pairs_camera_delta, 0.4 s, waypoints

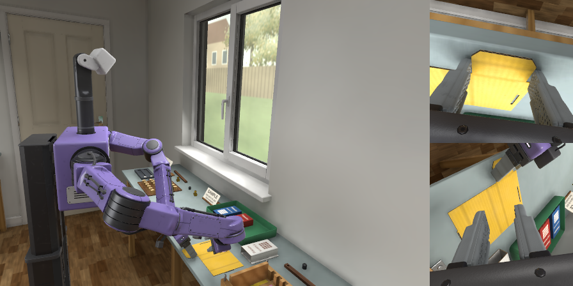R -17 369 1014, -32 50 80, -23 -87 44, 32. L -109 459 1189, 40 81 43, -48 -21 85, 69. Base. Camera 1486, 4 -98 -22

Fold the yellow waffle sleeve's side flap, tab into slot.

R: position x=+1 y=+1 z=+0 rotation rx=+0.0 ry=+0.0 rz=+0.1 | L: position x=+0 y=-10 z=-2 rotation rx=+0.0 ry=+0.0 rz=+0.1 grip=-3 | base forward=+0 left=+0 turn_left=+0.0
